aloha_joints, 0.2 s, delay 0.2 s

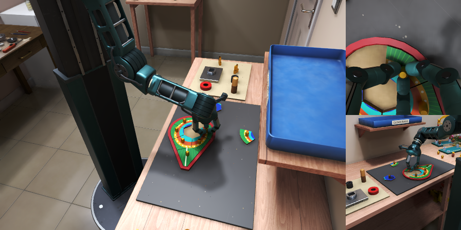R joints -19 7 72 48 -100 58, 327 205 41, -5 24 -97, 73 -65 -20, 9, tips 0 -13 152, 11 6 152, -12 7 152. Torso joints 836. Base. Camera 763 -339 723, -57 49 -66, 69 72 -6
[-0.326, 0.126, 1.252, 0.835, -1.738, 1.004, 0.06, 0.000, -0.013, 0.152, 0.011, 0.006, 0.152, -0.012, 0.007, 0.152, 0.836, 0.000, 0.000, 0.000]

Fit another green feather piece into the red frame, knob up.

[-0.322, 0.127, 1.250, 0.835, -1.736, 1.004, 0.09, 0.000, -0.016, 0.152, 0.012, 0.008, 0.152, -0.014, 0.008, 0.152, 0.836, 0.000, 0.000, 0.000]
